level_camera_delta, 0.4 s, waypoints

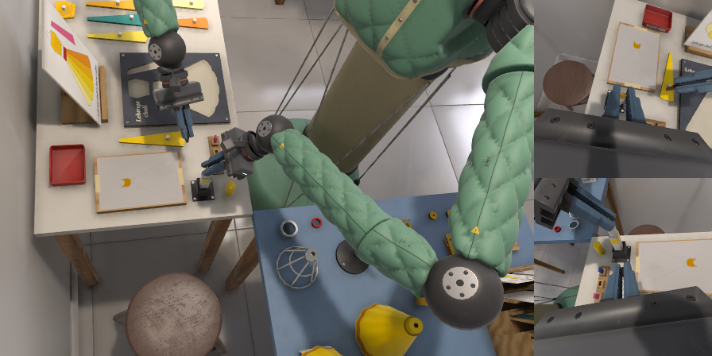R 21 1032 586, 31 64 -70, -91 1 -41, 5. L 77 1028 490, -64 76 -12, -18 0 98, 11. Camera 1171, 20 89 41, 98 -22 0

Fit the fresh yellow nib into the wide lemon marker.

R500500500500500500495 L500500500500500500515
